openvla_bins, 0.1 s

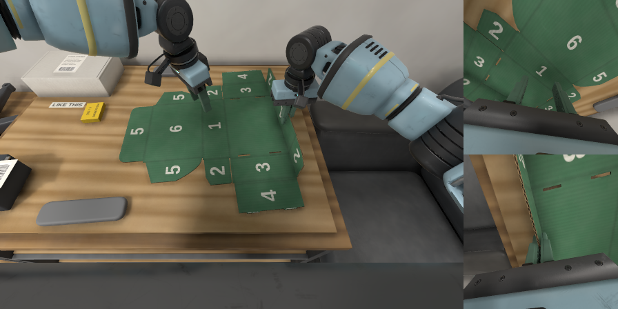R 160 -105 592, -1 58 81, -99 8 -7, 3. L -82 -142 531, 15 50 85, -59 -64 48, 50. Base. Head 0 55. Camera 1290, 0 -57 -82

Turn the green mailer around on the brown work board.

135 123 131 128 116 112 0 122 128 128 126 131 136 118 128 128 128 128 128
